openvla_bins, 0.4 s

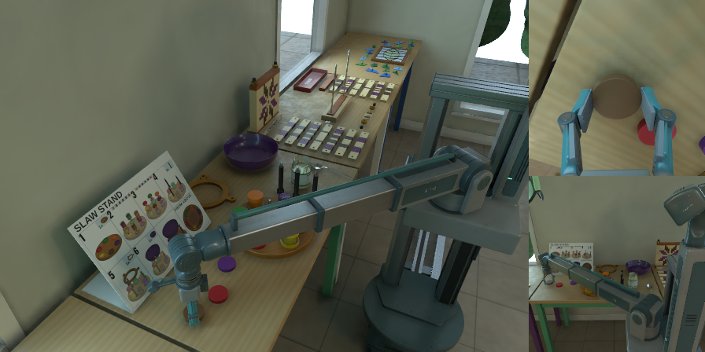R -194 372 1113, 0 82 58, -19 -57 80, 57. Base. Camera 971, 0 -82 -58

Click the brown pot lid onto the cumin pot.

171 74 149 128 128 128 123 128 128 128
